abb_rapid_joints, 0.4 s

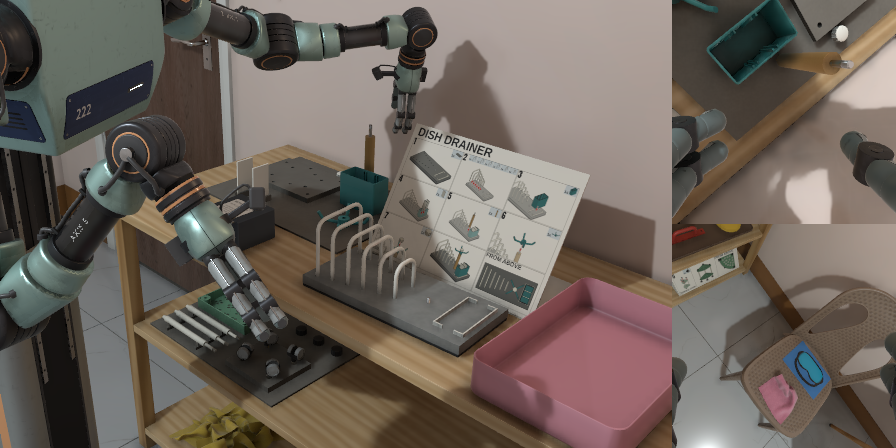R joints 8 14 137 6 -104 62, 505 -285 1112, 65 -9 -75, 41 -79 45, 126, tips 0 -75 146, 12 74 147, -12 74 147. L joints 26 60 56 31 -100 -95, 380 755 1027, -22 27 -94, -41 85 34, 75, tips 0 47 146, 12 -46 147, -12 -46 147. Torso joints 810. Base. Camera 837 -999 1606, -29 85 -43, 94 33 1
T_ROB_R: MoveAbsJ [7.8,13.9,136.7,6.5,-103.6,61.7], vmax, fine, tool0;
T_ROB_R: g_MoveTo 126.1;
T_ROB_R: Set_thumb [0.0,-74.9,145.6];
T_ROB_R: Set_index [11.5,73.7,146.7];
T_ROB_R: Set_middle [-11.5,73.7,146.7];
T_ROB_L: MoveAbsJ [25.7,60.4,56.3,31.5,-99.6,-95.4], vmax, fine, tool0;
T_ROB_L: g_MoveTo 75.5;
T_ROB_L: Set_thumb [0.0,46.7,145.8];
T_ROB_L: Set_index [11.5,-45.9,146.8];
T_ROB_L: Set_middle [-11.5,-45.8,146.8];
Set_torso [810.4];
Set_base [0.0,0.0,0.0];

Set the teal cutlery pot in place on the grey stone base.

T_ROB_R: Set_index [11.5,73.6,146.8];
T_ROB_R: Set_middle [-11.5,73.6,146.8];
T_ROB_L: MoveAbsJ [22.0,61.8,56.0,38.6,-98.6,-111.6], vmax, fine, tool0;
T_ROB_L: g_MoveTo 75.9;
T_ROB_L: Set_thumb [0.0,47.0,145.8];
T_ROB_L: Set_index [11.5,-45.6,146.5];
T_ROB_L: Set_middle [-11.5,-45.5,146.5];
Set_base [0.0,-0.1,0.0];
